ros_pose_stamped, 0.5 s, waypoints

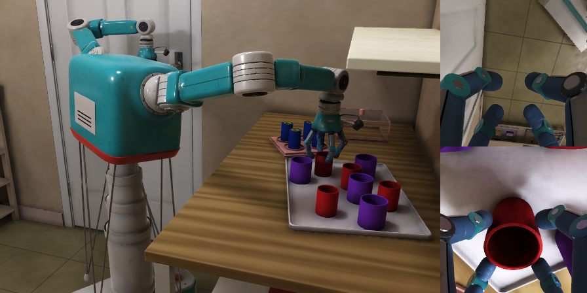R 372 -569 64, 0 0 -100, -86 52 0, 54, tips 0 -33 123, 33 0 123, 0 34 123, -33 0 123. L 302 385 161, -1 0 -100, 0 -100 0, 31, tips 0 23 123, 22 0 123, 0 -22 123, -22 0 123. Base. Camera -526 -1283 474, 56 76 -33, 81 -59 1
right_pose: {position: {x: 0.3724, y: -0.5687, z: 0.0641}, orientation: {x: 0.492, y: -0.871, z: -0.002, w: 0.001}}
right_gripper: {position: 0.0537}
right_thumb: {thumb_x: 0.0000, thumb_y: -0.0334, thumb_z: 0.1229}
right_index: {index_x: 0.0335, index_y: 0.0000, index_z: 0.1227}
right_middle: {middle_x: 0.0000, middle_y: 0.0337, middle_z: 0.1228}
right_ring: {ring_x: -0.0330, ring_y: 0.0000, ring_z: 0.1231}
left_pose: {position: {x: 0.3021, y: 0.3846, z: 0.1613}, orientation: {x: -1.000, y: 0.000, z: 0.003, w: 0.001}}
left_gripper: {position: 0.0314}
left_thumb: {thumb_x: 0.0000, thumb_y: 0.0226, thumb_z: 0.1229}
left_index: {index_x: 0.0222, index_y: 0.0000, index_z: 0.1229}
left_middle: {middle_x: 0.0000, middle_y: -0.0222, middle_z: 0.1229}
left_ring: {ring_x: -0.0222, ring_y: 0.0000, ring_z: 0.1229}
base: {forward: 0.0000, left: 0.0000, turn_left: 0.000}

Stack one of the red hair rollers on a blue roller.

right_pose: {position: {x: 0.3723, y: -0.5686, z: 0.0720}, orientation: {x: 0.493, y: -0.870, z: -0.001, w: 0.001}}
right_gripper: {position: 0.0303}
right_thumb: {thumb_x: 0.0000, thumb_y: -0.0234, thumb_z: 0.1206}
right_index: {index_x: 0.0205, index_y: 0.0000, index_z: 0.1200}
right_middle: {middle_x: 0.0000, middle_y: 0.0206, middle_z: 0.1201}
right_ring: {ring_x: -0.0190, ring_y: 0.0000, ring_z: 0.1194}
left_pose: {position: {x: 0.3017, y: 0.3847, z: 0.1611}, orientation: {x: -1.000, y: 0.000, z: 0.000, w: 0.000}}
left_gripper: {position: 0.0319}
left_thumb: {thumb_x: 0.0000, thumb_y: 0.0227, thumb_z: 0.1229}
left_index: {index_x: 0.0231, index_y: 0.0000, index_z: 0.1226}
left_middle: {middle_x: 0.0000, middle_y: -0.0231, middle_z: 0.1226}
left_ring: {ring_x: -0.0230, ring_y: 0.0000, ring_z: 0.1226}
base: {forward: 0.0008, left: 0.0000, turn_left: 0.000}
